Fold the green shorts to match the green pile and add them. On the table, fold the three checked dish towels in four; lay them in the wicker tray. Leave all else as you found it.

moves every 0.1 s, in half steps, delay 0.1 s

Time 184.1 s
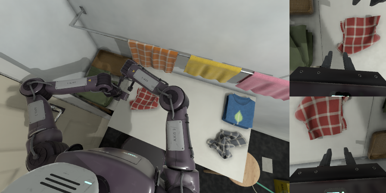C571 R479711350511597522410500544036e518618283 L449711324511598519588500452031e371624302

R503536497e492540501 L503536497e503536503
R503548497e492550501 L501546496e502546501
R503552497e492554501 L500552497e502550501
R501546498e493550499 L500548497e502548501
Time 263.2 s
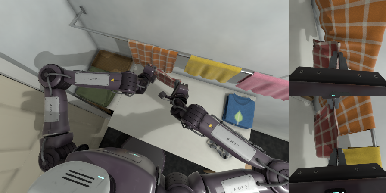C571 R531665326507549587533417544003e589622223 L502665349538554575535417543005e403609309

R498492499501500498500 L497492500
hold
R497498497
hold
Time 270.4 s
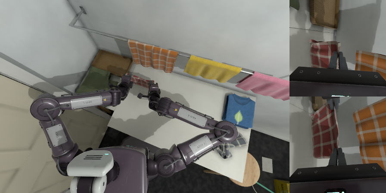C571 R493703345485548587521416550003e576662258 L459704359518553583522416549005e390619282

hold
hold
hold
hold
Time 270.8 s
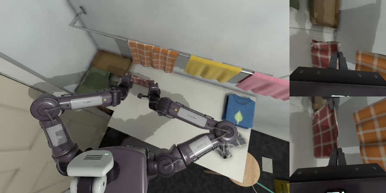C571 R493703345485548587521416550003e576662258 L459704359518553583522416549005e390619282

hold
R480498511 L480498511e478514510
R461498527500498500500 L461498527500498500500e456524514
R442498539500496500500 L440500541500496500500e439534516
R432500547502496501500 L431500549e423548515
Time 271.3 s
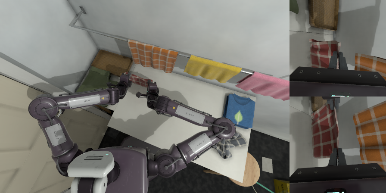C571 R489703348485548587521416550003e573661263 L456703362517553583522416549005e385622284

R430498550502496501500 L428498549502498501500e426546509
R428498549502496501500 L428498549502496501500e438542504
R432496547502496501500 L430498547502496501500e446538501
R431498549502496501500 L430500547502496501500e449540498
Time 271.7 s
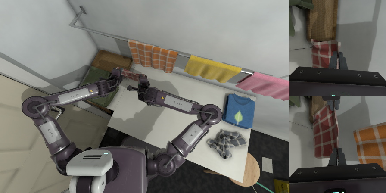C571 R474704359482547586520416550003e561659278 L440704374515553584521416550005e370631285

R430498550502496501500 L430498550e454540497
R432498547502496501500 L431498549502498501500
R447496536502496501500 L444498536502498501500
R466496524502498501500 L463496524502498501500e489518501
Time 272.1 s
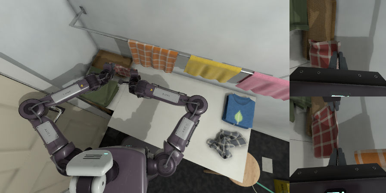C571 R459704371479546586520416550003e548659289 L425704385513553584521416550005e359638284

R486496509 L485496511502498501500e495516503
R497498500
R503498497
hold
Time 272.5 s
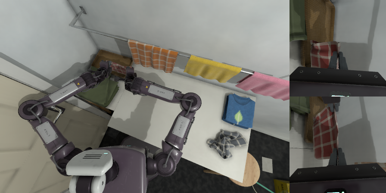C571 R454703374478546586520416550003e543660291 L420704389511552584521416549005e357640284

L500498497
hold
R503498497
R505498497
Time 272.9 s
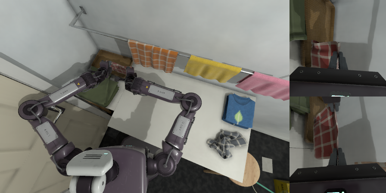C571 R454704374478546586520416550003e543660291 L420704389511552584521416549005e357640284

hold
hold
hold
hold
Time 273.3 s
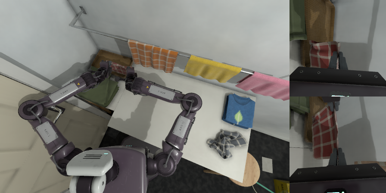C571 R454704374478546586520416550003e544660291 L420704389511552584521416549005e357640284

hold
hold
hold
hold
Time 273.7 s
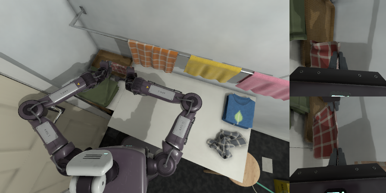C571 R454704374478546586520416550003e544660291 L420704389511552584521416549005e357640284

hold
hold
hold
hold
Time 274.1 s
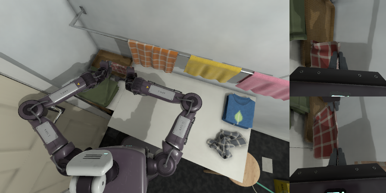C571 R454704374478546586520416550003e544660291 L420704389511552584521416549005e357640284

hold
hold
hold
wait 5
R489500509 L488500511
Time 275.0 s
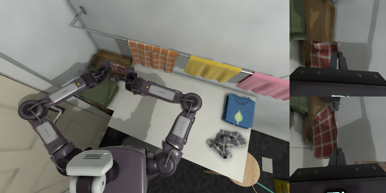C571 R454704374478546586520416550003e544660291 L420704389511552584521416549005e357640284

R476502524503500500500 L475502526503500500500
R467504538504500498500 L463504539504500498500
R463504545504500498500 L459506547504500498500e492534509
R464502548504500498500 L462506549504498498500e497538513
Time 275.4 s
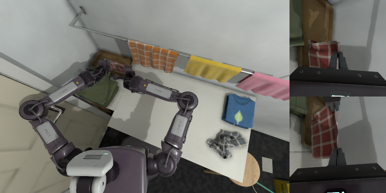C571 R450704380478545587519415549003e539661294 L416704394512551585520415548005e356642284

R469502550505500497500 L465506552505498497500e508528515
R474504551507500498500 L471502552507500498500
R477504551506500500500 L475504553506500500500
R481504552504500498500 L478504553504500498500
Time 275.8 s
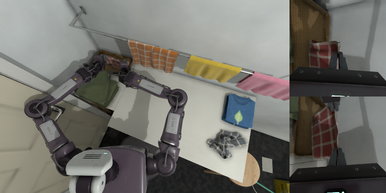C571 R442706392478542588518413546003e528662298 L408706406513548587519413545005e356648286

R485504553504500498500e448508511 L482504551504500498500
R488504553506500500500e449506506 L485504553
R492502554 L491504556503498500500
R498504557503500500500 L497504558503498500500
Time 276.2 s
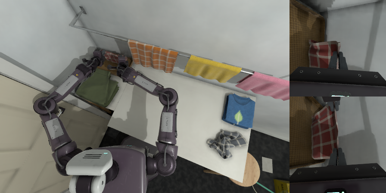C571 R438707402479540589517412544003e517664300 L404707417513546588518412543005e362653291

R504506556 L498506557503500500500
R506502545 L502504544503500500500
R506500529503500500500 L502500528
R505498512 L501496511
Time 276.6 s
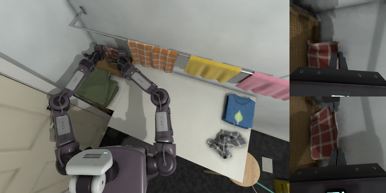C571 R437709417479539589517411543003e507667301 L403710431514545588517411542005e374660297

R504496501501500498500 L501496498
hold
hold
hold
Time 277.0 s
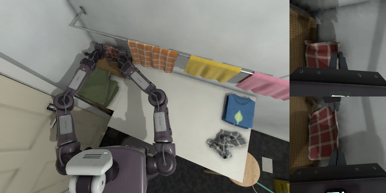C571 R437709419479539590516411542003e505668301 L403709433514544589517411542005e377662298

hold
hold
hold
hold
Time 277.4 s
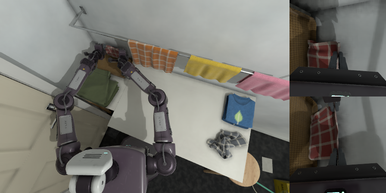C571 R438709419479539590516411542003e505668301 L403709433513544589517411542005e377662298

hold
hold
hold
hold
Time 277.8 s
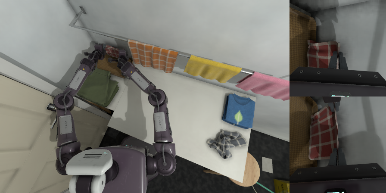C571 R438709419479539590516411542003e505668301 L403709433513544589517411542005e377662298

R504514493495500503500 L500514494495500503500
R501532490488500505500 L498532490489500506500
R497542482483500507500 L495540482483498507500
R494542473479500508500 L490540472479498508500
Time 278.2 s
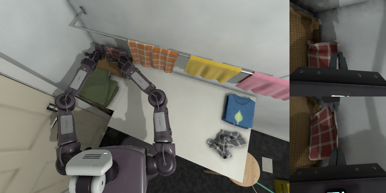C571 R437713418478542588518413546003e504669301 L403713433513548587519413545005e379663299

R489534461478500510500 L486534461478500510500
R485528453476500509500 L483528453478500510500
R487526454476500509500e494500500 L483524453477500512500
R489526461475500510500 L485524460477500512500
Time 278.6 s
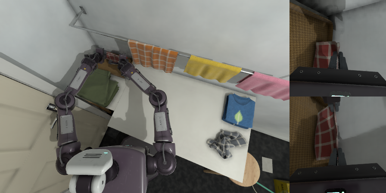C571 R434721411474554580524423560003e505671301 L400721426509562578525423559005e378661298

R489526464475500510500 L486526464475498510500
R489528464476500509500 L486526464475498510500
R490528462478500510500 L486528461478500510500
R487530460478500510500 L484530457478500510500e529520507
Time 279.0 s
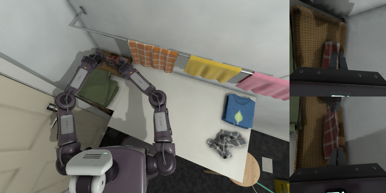C571 R431727403470566569529437572003e504672300 L397727418503576565530437572005e381660299

R487534457476500509500 L484536454477500512500e536530507
R489538458476500509500 L486540456475500510500e547528510
R491538465477500512500 L486542461475500510500e570540511
R494536471478500510500 L488536468478498510500e586556508
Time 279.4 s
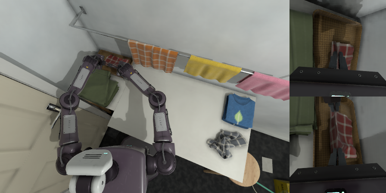C571 R428735395465574557533453582003e503675300 L393736410498586551534453581005e385662300

R497526479483500507500 L495524475485498508500e568550504
R499516486488500505500 L500512479489500506500e540532500
R501506490 Le518518500
hold
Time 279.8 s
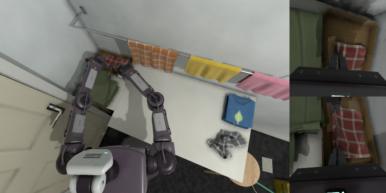C571 R426742391460579547536467587003e500677300 L392742406493592539536466587005e398670301

hold
hold
hold
R501500496500500500515 L501498490500500500503
R501498496500500500505
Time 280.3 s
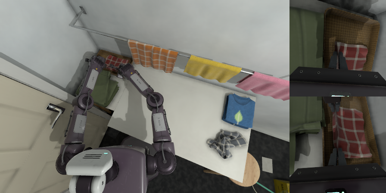C571 R426742391460579546536467587003e500677300 L392742406492592538536467587005e398670301

R501498496500500500514 L499498492500500500512
hold
L501498490
hold
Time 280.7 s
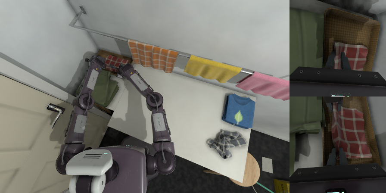C571 R426742391460579546536467587015e500677300 L392742406492592538536467587017e399671301

R504496495500500500510 L502496489502500501510
hold
R503494497 L501494490e508514499
R502482494 L497482492e503502500
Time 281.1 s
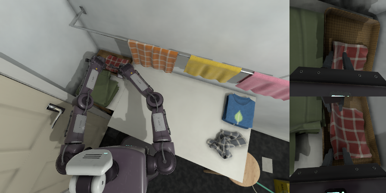C571 R426742391460579546536467588027e500677300 L392742406492592538537467587027e398670301

R504466490500500500505 L499468489500500500505e490476502
R506450487 L496448486e482456500
R509440481 L497438482
R516440479502500494500 L500438479500498497500
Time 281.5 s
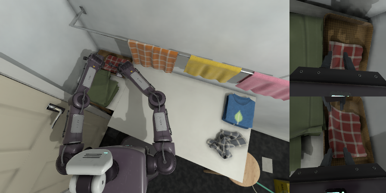C571 R427734390460579546536467587032e503674300 L391734406492592539537467587032e396664301

R521448476505500486500 L505446473499496492500e478472494
R534454464507500477500 L517450465499494489500e458464490
R548456451508500473503 L532452454501494487503
R561456436509500471500 L549450444500494484500
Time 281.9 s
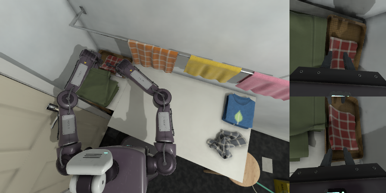C571 R431724384469581549532461586032e509668301 L393724401496592538532465588032e387653299

R567460429509500471500 L558450439500494484500
R560470438507502477500e535468493 L553460448499494489500
R544480456504502483500e524466491 L539474462499496492500
R523490477 L520490480
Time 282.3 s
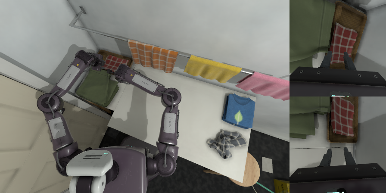C571 R445715370487582555523448582035e520661299 L405712389504592539524461589035e374644293

R507498492
hold
L503498497
hold
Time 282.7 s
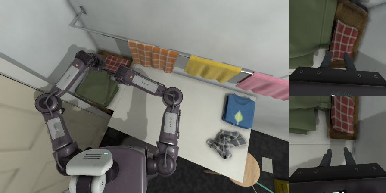C571 R447714368489583555522448582035e522658299 L406712388505592539523461589035e372643292

hold
R501498496 L504498495
R501498496 L504498495
hold
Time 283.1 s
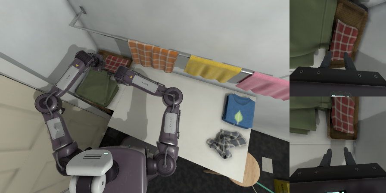C571 R447714368489583555522448582035e522658299 L407712388505592539523461589035e372643292

L503498497
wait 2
R516494482e514488496 L511496481
R533488465e537472488 L523492462
R549482453e551456478 L532486445
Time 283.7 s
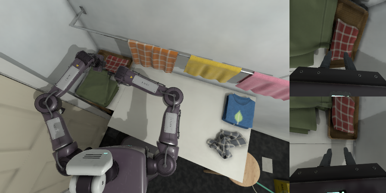C571 R448714367489583555522448583035e523657298 L408712387505592539523461589035e371642292

R558480442e559448469 L538486435
R562480438e564462466 L541488432
R558482442e558466463 L540488436
R547486456e545476470 L532492451
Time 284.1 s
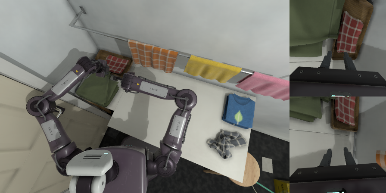C571 R460710355489582556522447582035e537647292 L416709373505592539523461589035e366639288

R532490469e530490481 L520494467
R514496483 L510498482
hold
R500498497
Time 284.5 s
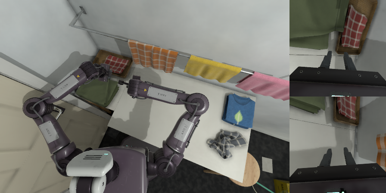C571 R468708348489582556522448582035e545643286 L421708366505592539523461589035e364638287

R500498497
hold
hold
L498498499
R500500500
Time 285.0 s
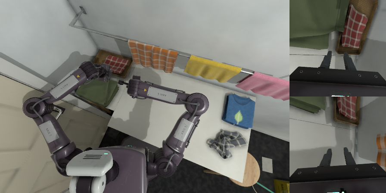C571 R467708348489583555522448582035e545643286 L421708366505592539523461589035e364638287

L498500499
hold
hold
hold
B500499495
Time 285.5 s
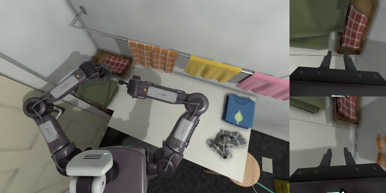C571 R467708348489583555522448582035e544643286 L420708366505592539523461589035e364638287

B499497482
B498495464
B497493450
B496492443
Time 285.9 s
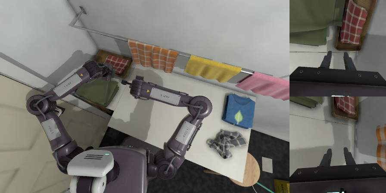C571 R476708347492583556526448581035e550643281 L430708367507592539528461588035e370638291

B496492445
B497493454
B498495470
B499498488
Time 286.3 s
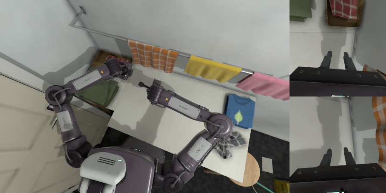C571 R503708339501582557539448576035e564643262 L461708367513592537542461582035e388638302

R494498500
hold
hold
hold
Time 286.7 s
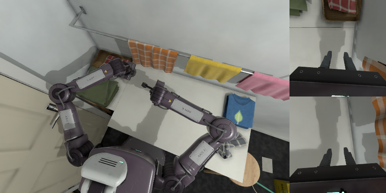C571 R505708338502583556541448575035e565643260 L463708367514592537543461581035e391638303

R503498497
R507496501503500497500 L501496498505498497500
R513494503508500494500 L501494498512498492500
R517492504512500489500 L504492495518498489500
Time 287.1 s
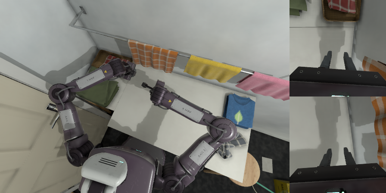C571 R506708338503582557540447575035e565643259 L464708366515591538543459581035e390638303

R522490506513500488500 L505490494520496489500
R526488507513500488500 L505488494523496488500
R527488508515500486500 L507488495523498488500
R525490508515500486500 L507488495522498487500
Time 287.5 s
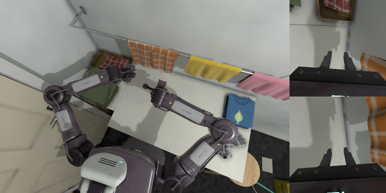C571 R511706340510576565535437569035e567643258 L465706366521583552537444574035e383640301

R525490508513500488500 L504488495522496487500
R525488508513500488500 L504488495522496487500
R523488507513500488500 L505490494522498487500
R519490503512500489500 L504490495518498489500
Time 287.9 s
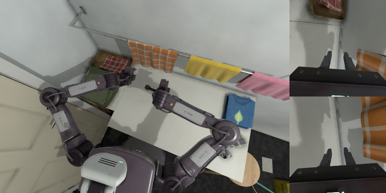C571 R516704342517567572528427562035e568642256 L466704365527571566529429564035e377642300

R511492502507500492500 L503492497511498494500
R507496501503500497500 L503496497505498497500
hold
R500500497
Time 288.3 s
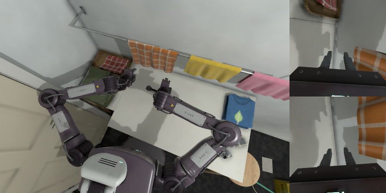C571 R519702343520562576524422558035e569642256 L467702365530562572523422558035e374644299

hold
hold
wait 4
R498496499 L498496499e503492500
R498490499e495488503 L498490499e503486500
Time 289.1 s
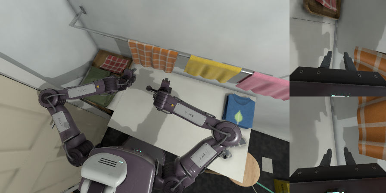C571 R519703343520562576524422558035e569642256 L467702365530562572523422558035e374644299

R498482496e496480502 L500482497e503484500
R498474496e497476503 L500474497e503476503
R500466497e499470504 L500464497e503468503
R501458498e497462503 L500458497e503462503
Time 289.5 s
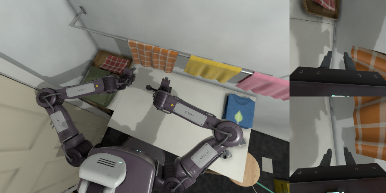C571 R519699343520562576524422558035e568638256 L467699365530562572523422558035e374639299

R500452497e499460502 L500452497e502460501
R500446497e499458502 L500444497e503456500
R500452497e499458502 L498450499e503458500
R500458497e497462503 L500458497e503462503
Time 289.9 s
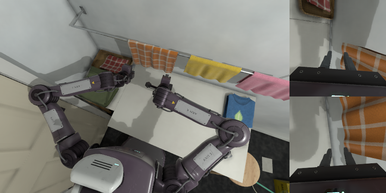C571 R519689343520562576524422558035e568629255 L467688365530562572523422558035e374630299

R498460499e499462504 L501460498e503462503
R498454499e497460503 L501456498e503460503
R500456497e497460503 L500458497e502460501
R500458497e499462502 L498458496e502460501
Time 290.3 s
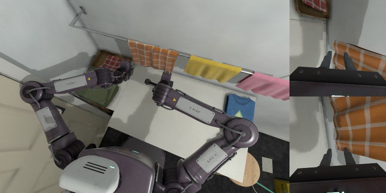C571 R519679343520562576524422558035e568619255 L467679365530562572523422558035e374621299

R500460497e500464503 L500458497e503462503
R500458497e500462503 L500458497e503460503
R500456497e497458503 L500456497e503458503
R500458497e497458503 L500456497e503460503
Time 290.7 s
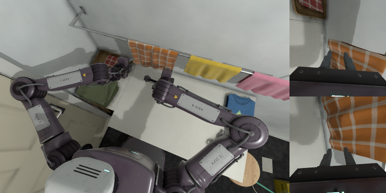C571 R519670343520562576524422558035e568610255 L467670365530562572523422558035e374611299

R500456497e497460503 L500456497e503460503
R500454497e499462502 L500456497e503460503
R500458497e499462504 L500458497e503460503
R500460497e499462504 L500458497e503460503
